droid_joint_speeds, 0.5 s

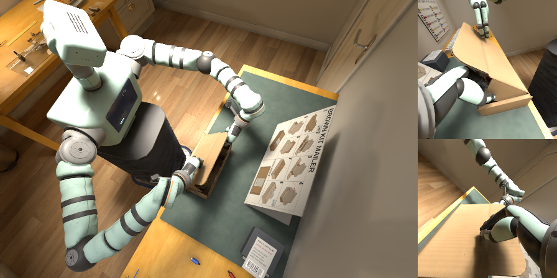R joints 55 73 -35 119 120 -60 -3, 450 -142 1027, 8 25 -97, 32 91 26, 0, tips 12 36 104, 18 44 105, 4 41 105. L joints 84 30 -60 58 151 -105 1, 504 18 968, -52 7 -85, -6 99 11, 0, tips 12 -32 104, 17 -42 105, 5 -45 105. Torso joints 233. Base. Camera 601 -324 1734, -18 38 -91, 96 28 -7

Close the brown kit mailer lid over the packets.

[-0.03, -0.05, -0.04, 0.00, -0.09, 0.04, 0.00, 1.00, 0.000, 0.000, 0.000, 0.000, 0.000, 0.000, 0.000, 0.000, 0.000, 0.08, -0.12, 0.04, -0.26, 0.01, -0.14, -0.03, 0.82, -0.001, 0.021, 0.002, 0.000, -0.022, 0.002, -0.001, -0.019, 0.003, 0.000, 0.000, 0.000, 0.000]
